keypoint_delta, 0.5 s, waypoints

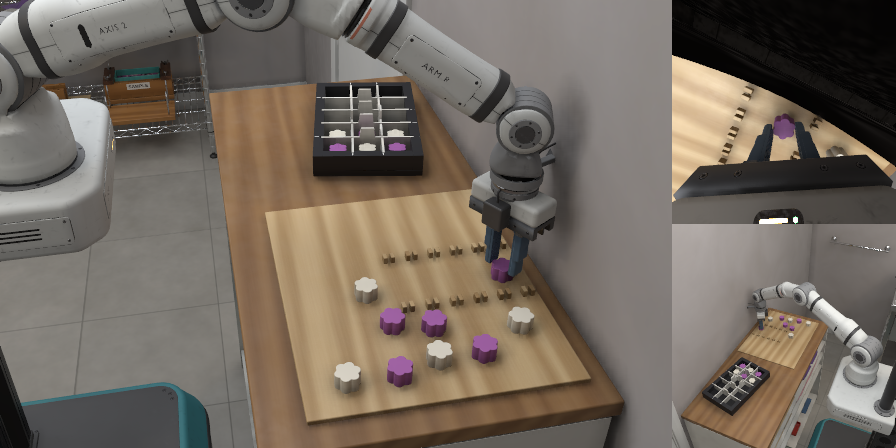R 235 684 882, 0 100 0, 66 0 -75, 31. Base. Camera 723, -1 57 82, 100 1 0

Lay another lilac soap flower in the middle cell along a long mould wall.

R499466505503500496497500503 B500500500
